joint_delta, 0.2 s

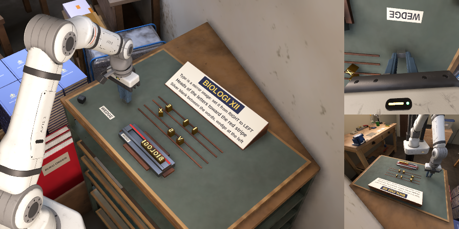R joints -3 38 98 0 44 17, 620 28 38, 0 0 -100, 24 97 0, 19. Torso joints 485. Camera -234 -567 1092, 60 29 -75, 44 -90 0

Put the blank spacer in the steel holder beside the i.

R500491500500509500481
